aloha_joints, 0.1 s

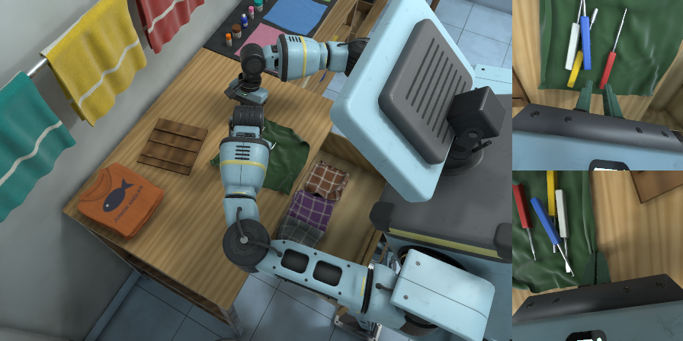R joints 108 18 -74 55 90 -82 -58, 660 -112 825, -1 33 -94, 100 2 -1, 2. L joints 113 13 -82 79 81 -94 -27, 557 28 851, 1 -1 -100, -100 5 -1, 20. Torso joints 349. Base. Camera 263 494 1811, 24 -41 -88, -87 -48 -2
[1.978, 0.222, -1.433, 1.383, 1.416, -1.644, -0.479, 0.19, 1.894, 0.321, -1.297, 0.954, 1.572, -1.435, -1.009, 0.01, 0.349, 0.000, 0.000, 0.000]

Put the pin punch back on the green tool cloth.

[1.961, 0.223, -1.440, 1.411, 1.404, -1.635, -0.461, 0.19, 1.891, 0.323, -1.293, 0.955, 1.575, -1.433, -1.011, 0.03, 0.349, 0.000, 0.000, 0.000]
